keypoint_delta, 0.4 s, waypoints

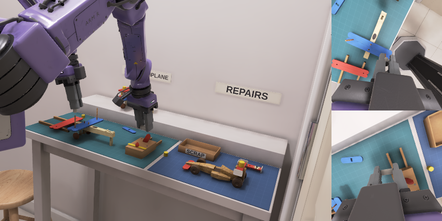R -37 346 950, 16 96 24, 79 2 -62, 29. L -255 276 890, 24 97 -5, -19 0 -98, 11. Base. Camera 409, 3 29 96, 99 -10 0

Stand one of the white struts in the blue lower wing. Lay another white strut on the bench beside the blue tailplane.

R447533522499497502492494530 L500500500502500512498500490 B500500500
